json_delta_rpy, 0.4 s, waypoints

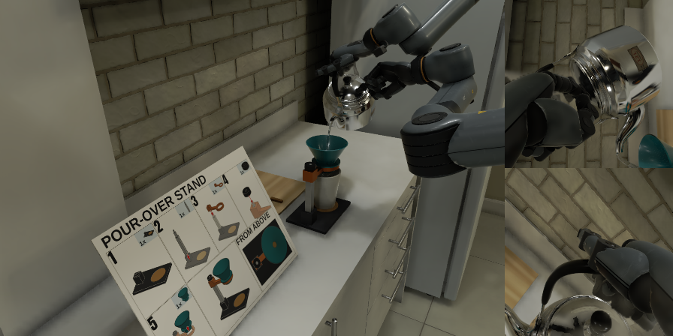R 527 -330 1160, 16 -22 -96, 92 -31 22, 0, tips 67 95 78, 25 45 63, 6 44 56, -14 42 50. L 456 -260 1142, 76 16 -63, -38 89 -24, 0, tips 35 -77 94, 29 -109 121, 6 -40 65, -13 -37 59. Base. Camera 491 783 1466, 23 -86 -45, -97 -23 -5

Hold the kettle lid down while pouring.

{"right": {"position": {"x": -1.4, "y": 3.6, "z": 4.8}, "rotation": {"roll": -1.8, "pitch": 1.4, "yaw": 0.0}, "thumb": {"thumb_x": -0.3, "thumb_y": -0.3, "thumb_z": 0.6}, "index": {"index_x": 0.0, "index_y": 0.3, "index_z": -3.3}, "middle": {"middle_x": 0.0, "middle_y": 2.1, "middle_z": -2.6}, "ring": {"ring_x": 0.0, "ring_y": 1.5, "ring_z": -2.3}}, "left": {"position": {"x": -0.5, "y": 3.5, "z": 0.1}, "rotation": {"roll": 0.2, "pitch": 0.0, "yaw": -0.1}, "thumb": {"thumb_x": 0.0, "thumb_y": -0.2, "thumb_z": 0.6}, "index": {"index_x": 0.0, "index_y": -1.2, "index_z": 0.4}, "middle": {"middle_x": 0.0, "middle_y": -0.4, "middle_z": -0.6}, "ring": {"ring_x": 0.2, "ring_y": 0.4, "ring_z": 0.0}}}
